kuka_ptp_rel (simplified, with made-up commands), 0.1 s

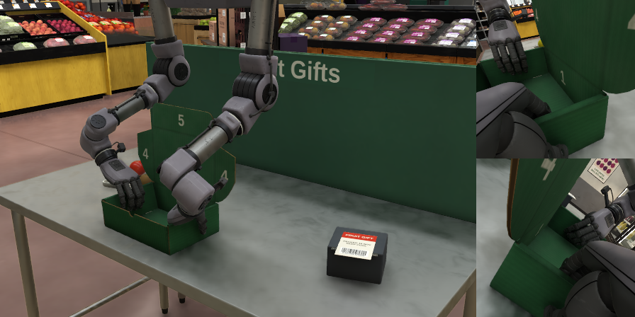R joints -14 -3 86 43 -80 -103, 234 -112 836, -3 15 -99, -3 99 15, 17, tips 15 37 121, 22 69 125, 5 69 125, -13 70 121, -32 68 110. L joints 0 -2 68 36 -96 -89, 219 153 831, -46 -1 -89, 5 100 -4, 5, tips 16 -41 123, 22 -61 124, 5 -60 124, -12 -58 122, -30 -58 109. Torso joints 697. Base. Camera 1056 1074 1423, -69 -65 -31, -68 73 -2

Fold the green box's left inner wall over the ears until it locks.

R: PTP_REL {A1 -0.16, A2 -0.95, A3 0.46, A4 -2.42, A5 0.00, A6 0.85}
R: GRIP(17.9)
R: SET_thumb({thumb_x 0.0, thumb_y -1.9, thumb_z 0.6})
R: SET_index({index_x 0.0, index_y 1.6, index_z 0.6})
R: SET_middle({middle_x 0.0, middle_y 1.1, middle_z 0.6})
R: SET_ring({ring_x 0.0, ring_y 1.4, ring_z 0.2})
R: SET_little({little_x 0.0, little_y 1.0, little_z 0.1})
L: GRIP(0.0)
